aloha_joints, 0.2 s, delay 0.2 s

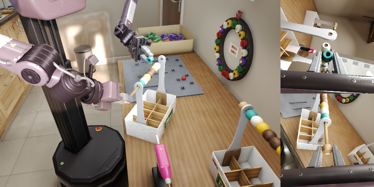R joints 69 63 -93 88 -32 30 12, 546 -198 271, 23 75 -62, 88 10 46, 23. L joints 27 56 -91 113 47 -9 -43, 468 91 274, 86 -48 -14, 18 2 98, 27. Torso joints 887. Base. Camera 874 -604 656, -46 68 -57, 85 53 -5
[0.464, 0.982, -1.595, 1.977, 0.828, -0.161, -0.743, 0.24, 1.199, 1.097, -1.618, 1.537, -0.552, 0.516, 0.214, 0.21, 0.887, 0.000, 0.000, 0.000]

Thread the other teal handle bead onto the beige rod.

[0.468, 0.980, -1.591, 1.971, 0.821, -0.163, -0.737, 0.21, 1.197, 1.096, -1.617, 1.534, -0.550, 0.520, 0.215, 0.12, 0.887, 0.000, 0.000, 0.000]
